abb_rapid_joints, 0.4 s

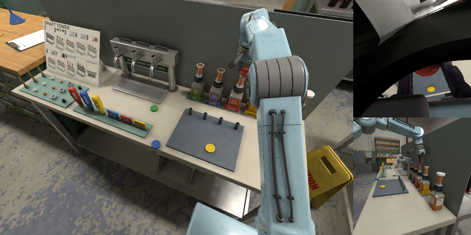R joints -29 47 -22 54 -12 84 -3, 703 219 1050, 20 -2 -98, -14 -99 -1, 39. Torso joints 489. Base. Camera 10 216 1472, 59 26 -77, 41 -91 0
MoveAbsJ [-29.5,47.3,-21.9,53.5,-11.7,83.9,-3.2], vmax, fine, tool0;
g_MoveTo 39.0;
Set_torso [488.7];
Set_base [0.0,0.0,0.0];

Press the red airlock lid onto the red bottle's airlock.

MoveAbsJ [-29.6,47.5,-21.8,54.6,-11.2,82.3,-2.6], vmax, fine, tool0;
g_MoveTo 24.0;
